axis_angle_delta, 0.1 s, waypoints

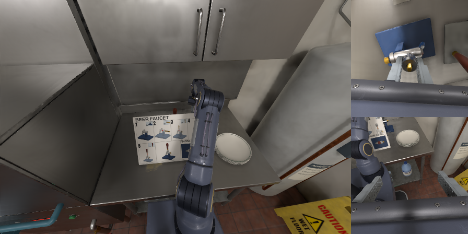R 280 -171 425, 17 81 -56, 98 -20 0, 110. L 195 753 140, 0 -1 -100, -94 33 0, 26. Base. Head 84 42. Camera -21 84 706, 8 74 -67, 99 -10 0

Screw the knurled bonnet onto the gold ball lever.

right position: 0.1 0.0 0.0
left position: -0.1 0.2 0.0; rotation: 0.03 0.00 1.00 17.0; gripper: 0.0
base: 0.0 0.0 0.0
head: -0.4 0.0
